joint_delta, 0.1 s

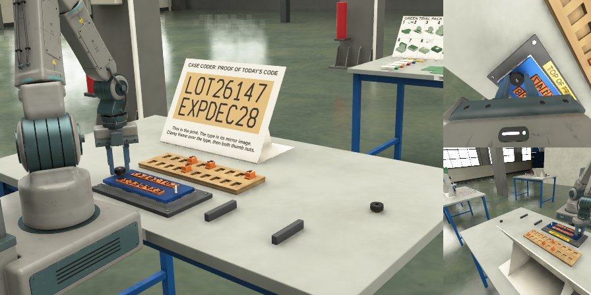R joints -55 23 -33 135 26 28 131, 375 149 51, 0 0 -100, 75 -66 0, 29. Torso joints 540. Base. Camera -599 -918 535, 77 57 -29, 59 -81 -5

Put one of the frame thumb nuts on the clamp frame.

R432514423504560506723490 B500500500
